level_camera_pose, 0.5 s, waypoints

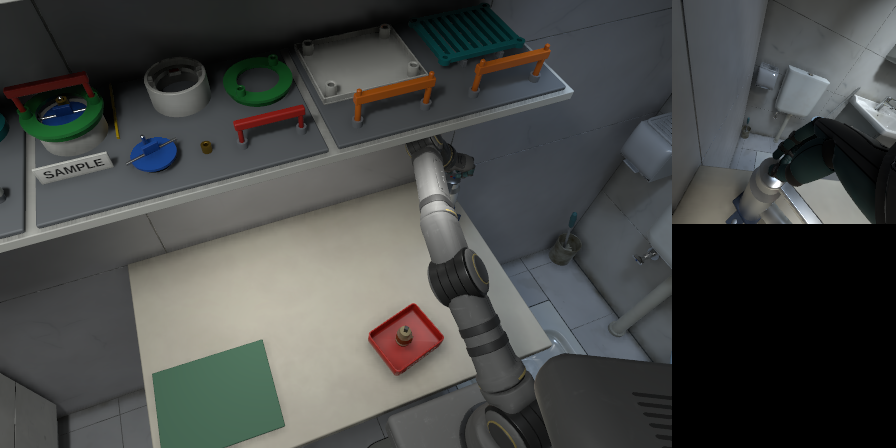R 303 883 790, 3 92 38, 100 1 -8, 6, tips 12 30 105, 18 49 105, 4 49 106. Base. Camera 1053, 1 81 58, 100 -1 0
R576721448503592538600501492006t500500500i500500500m500500500 B500500500

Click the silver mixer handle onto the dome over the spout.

R576721448503594534600500491005t500502500i500499500m500498500
